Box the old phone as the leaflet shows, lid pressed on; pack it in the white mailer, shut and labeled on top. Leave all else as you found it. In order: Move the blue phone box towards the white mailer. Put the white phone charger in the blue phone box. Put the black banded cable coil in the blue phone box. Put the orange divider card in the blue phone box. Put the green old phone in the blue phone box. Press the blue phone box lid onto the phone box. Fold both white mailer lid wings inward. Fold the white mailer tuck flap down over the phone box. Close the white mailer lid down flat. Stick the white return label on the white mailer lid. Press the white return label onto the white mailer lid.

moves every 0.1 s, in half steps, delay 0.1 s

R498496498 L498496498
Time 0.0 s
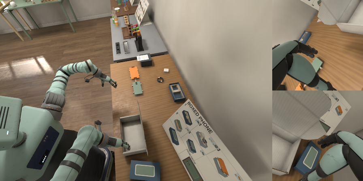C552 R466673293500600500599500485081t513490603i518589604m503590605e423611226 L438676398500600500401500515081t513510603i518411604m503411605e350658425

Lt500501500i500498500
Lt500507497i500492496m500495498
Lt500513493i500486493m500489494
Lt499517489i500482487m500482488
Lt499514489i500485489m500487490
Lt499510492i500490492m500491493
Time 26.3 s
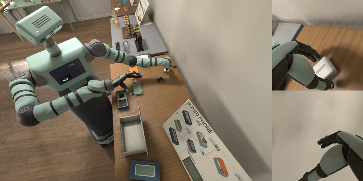C552 R491625351584539462554447565081t513490603i518589604m503590605e381613312 L558723479500600500482500402056t512495605i518427606m503426605e478673461

R467520459580568524500e514498514
R459520451572568525500e510498510
R451522449567568527500e506502506
R445518451559564527500
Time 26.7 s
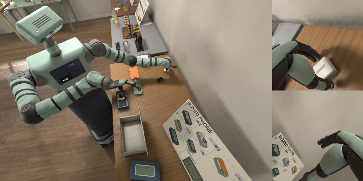C552 R484631342553576463580441493081t513490603i518589604m503590605e382613313 L558723479500600500482500402056t513495605i518427606m503426605e478673461

R443512457551560527500
R441508463545552527500e506506504
R443504471537544527500e500508500
R448500479530534525500e502506502
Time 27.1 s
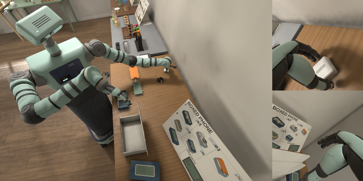C552 R469635333521596482574473438081t513490603i518589604m503590605e382614313 L558723479500600500482500402056t513495605i518427606m503426605e478673461

R452496485524528522500e502504502
R458496489520522520500e500504500
R466492491516516518500e502504502
R474492492510510514500e502504502
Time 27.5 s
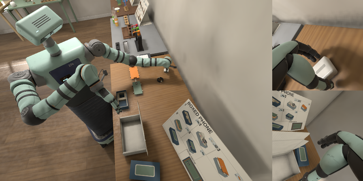C552 R461635331506600495565492425081t513490603i518589604m503590605e382615313 L558723479500600500482500402056t513495605i518427606m503426605e478673461

R480494496506506508500e500502500
R486494498504504506500e502502502
hold
hold
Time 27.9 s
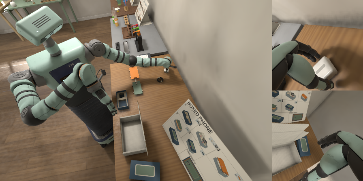C552 R458635330500600500562500422081t513490603i518589604m503590605e382615313 L558723479500600500482500402056t513495605i518427606m503426605e478673461

hold
hold
R494496500
R492494502
hold
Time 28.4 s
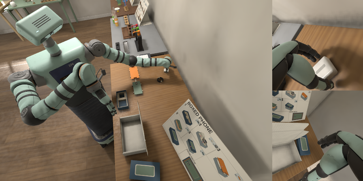C552 R457634330500600500562500422081t513490603i518589604m503590605e382615312 L558723479500600500482500402056t513495605i518427606m503426605e478673461

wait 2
Lt500496500i500504500m500505500
hold
Lt500496500i500504500m500505500
Lt500496500i500505500m500505500
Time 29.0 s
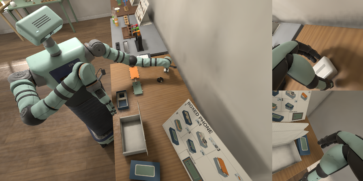C552 R457634330500600500562500422081t513490603i518589604m503590605e382615312 L558723479500600500482500402050t513492605i518430606m503430605e478673461

Lt500496500m500505500
Lt500496500i500505500m500505500
Lt500496500i500505500m500505500
Lt500496500i500506500m500505500
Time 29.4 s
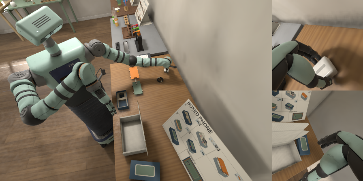C552 R457634330500600500562500422081t513490603i518589604m503590605e382615312 L558723479500600500482500402040t513488605i518436606m504436605e478673461

Lt500501500i500506500m500501500
Lt500497499i500502499m500501499
Lt500492499i500503499m500501499
Lt501486498i500505499m500503499
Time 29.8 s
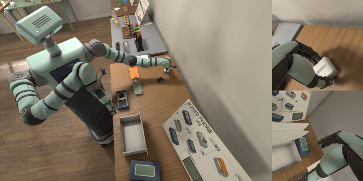C552 R457634330500600500562500422081t513490603i518589604m503590605e382615312 L558723479500600500482500402039t513489605i518438605m504437605e478673461

L496480500i500506499
L496452500i500507499m500505499
L484436488500506500500i500508499e488510508
L463432469500518500500
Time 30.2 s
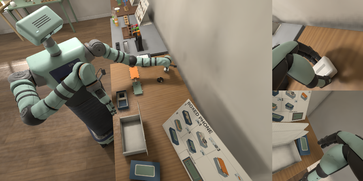C552 R457634330499600500562500422081t513490603i518589604m503590605e382615312 L557715478500600500480500402036t513487604i518437605m503437605e477675462

L441444451500528500500
L425462439500532500500
L419474434500536500500
L419478432500538502500e436546491
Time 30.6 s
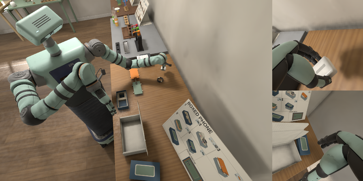C552 R457634330499600500562500422081t513490603i518589604m503590605e382615312 L544707467501600500461500408036t513487604i518438606m503437605e463687461

L419480432500538502500e440538491
L419480432500538502500e442534487
L419478432500538502500e444528483
L419478430500538502500e446524481
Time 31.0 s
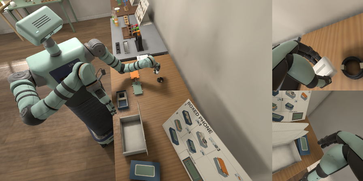C552 R457634330499600500562500422081t513490603i518589604m503590605e382615313 L527702453501600500436501423036t513487604i518438606m503437605e449695459

L419478430500538502500e448522479
L419480432500538502500e450520479
L419480432498536502500e452516477
L421480433498536502500e456512475
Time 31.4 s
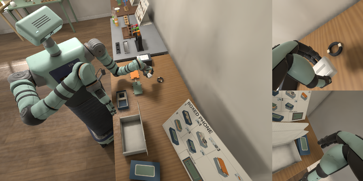C552 R457634330499600500562500422081t513490603i518589604m503590605e382615313 L510698438501600501417501444036t513487604i518438606m503437605e437699456

L431482441500532502500e464510477
L447486455500524502500e474506480
L467490473500516502500
L486494488
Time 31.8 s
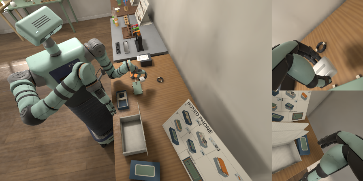C552 R457634330500600500562500422081t513490603i518589604m503590605e382615313 L496695427501600501407501463036t513487604i518438606m503437605e431700453

hold
hold
hold
hold
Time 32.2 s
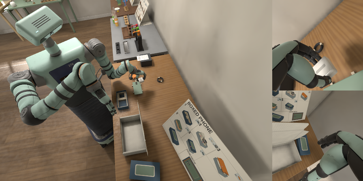C552 R457634330500600500562500422081t513490603i518589604m503590605e382615313 L496695426500600500407500464036t513487604i518438606m503437605e431700452

hold
B501500505
B503498515
B505496527
B507494538
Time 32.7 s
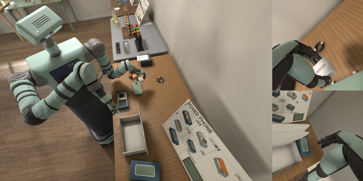C552 R460634332500600500565500424081t513490603i518589604m503590605e386615312 L496695430500600500408500461036t513487604i518438606m503437605e429700454

B509492548
B510490557
B512489564
B513489570
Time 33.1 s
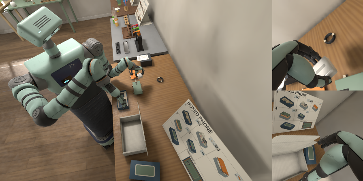C552 R472634342500600500576500435081t513490603i518589604m503590605e403615310 L492695443500600500415500447036t513487604i518438606m503437605e422700457

B514488574
B514488576
B515488577
B515488577
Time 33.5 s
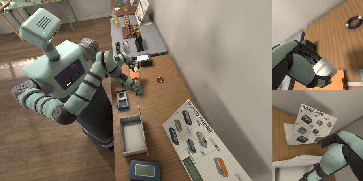C552 R486634359500600500588500453081t513490603i518589604m503590605e427615313 L483695463500600500429500429036t513487604i518438606m503437605e411700461

B514488575
B513488570
B512489564
B511491557
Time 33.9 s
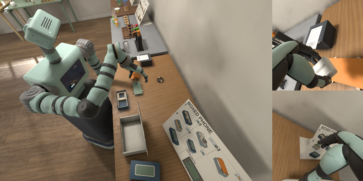C552 R496634381500600500597500476081t513490603i518589604m503590605e448615321 L468695480500600500449500414036t513487604i518438606m503437605e400700461

B509492549
B507494539
B505495528
R496496498 B503497517
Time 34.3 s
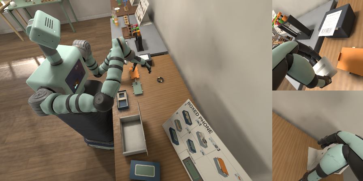C552 R500634393500600499599500488081t513490603i518589604m503590605e459615327 L459695488500600500460500409036t513487604i518438606m503437605e394700460

hold
hold
hold
hold
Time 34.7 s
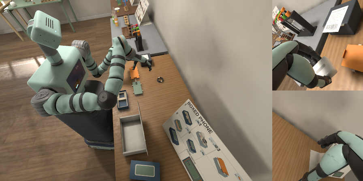C552 R500634394500600500599500490081t513490603i518589604m503590605e460615327 L458695489500600500461500408036t513487604i518438606m503437605e394700460

hold
L514500474500508500500
L529504449500518500500
L539506429500524500500
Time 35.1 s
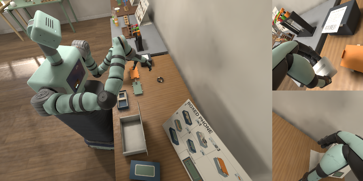C552 R500634394500600500599500490081t513490603i518589604m503590605e460615327 L460696485499600500457500410036t513487604i518438606m503437605e395700460

L542508415500530498500e514500502
L538510405500534498500e512498506
L532510403498534500500e512498502
L522510400498536500500e510498500
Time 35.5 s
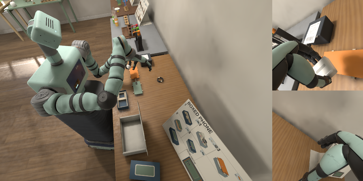C552 R500634394500600499599500490081t513490603i518589604m503590605e460615327 L469698467500600501438501422036t513487604i518438606m503437605e397700459

L510510398498536500500e506500502
L498510398498536500500e502500500
L488510398498536500500
L474510398498536500500e496502500
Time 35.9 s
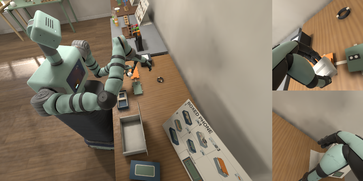C552 R500634393500600500599500490081t513490603i518589604m503590605e459615327 L471701445500600501419500441036t513487604i518438606m503437605e398700459

L464510401498536500500e494502502
L456508407498534500500e490502500
L450508409498532500500e490500496
L448508413498530500500e492502494
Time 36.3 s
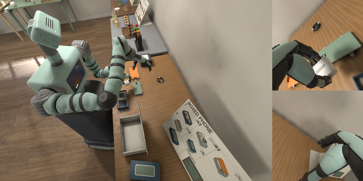C552 R500634393500600500599500490081t513490603i518589604m503590605e460615327 L463704424500600501407501464036t513487604i518438606m503437605e396700459

L448506419498528500500e496502492
L459504435498524502500e498502492
L471502455498516502500e500500494
L484500476498508500500e500500496
